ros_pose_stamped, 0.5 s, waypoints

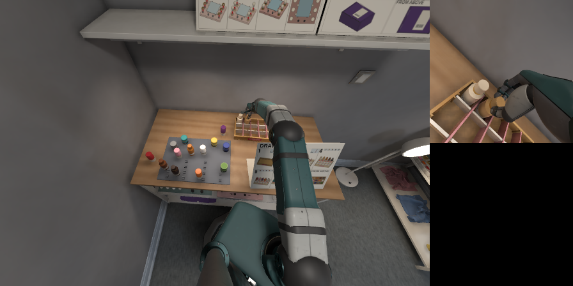R 695 421 101, 1 -1 -100, 83 56 1, 18, tips 15 29 124, 24 60 125, 6 62 125. Base. Head 35 58. Camera -4 213 850, 43 30 -85, 58 -82 0
pose: {position: {x: 0.6948, y: 0.4214, z: 0.1006}, orientation: {x: 0.471, y: 0.882, z: -0.001, w: 0.009}}
gripper: {position: 0.0179}
thumb: {thumb_x: 0.0152, thumb_y: 0.0285, thumb_z: 0.1240}
index: {index_x: 0.0242, index_y: 0.0605, index_z: 0.1253}
middle: {middle_x: 0.0060, middle_y: 0.0624, middle_z: 0.1253}
base: {forward: 0.0000, left: 0.0000, turn_left: 0.000}
head: {pan: 0.615, tilt: 1.014}

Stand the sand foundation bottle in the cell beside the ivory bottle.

pose: {position: {x: 0.6949, y: 0.4212, z: 0.1010}, orientation: {x: 0.471, y: 0.882, z: -0.001, w: 0.009}}
gripper: {position: 0.0324}
thumb: {thumb_x: 0.0150, thumb_y: 0.0198, thumb_z: 0.1242}
index: {index_x: 0.0242, index_y: 0.0705, index_z: 0.1254}
middle: {middle_x: 0.0061, middle_y: 0.0712, middle_z: 0.1254}
base: {forward: 0.0001, left: 0.0000, turn_left: 0.000}
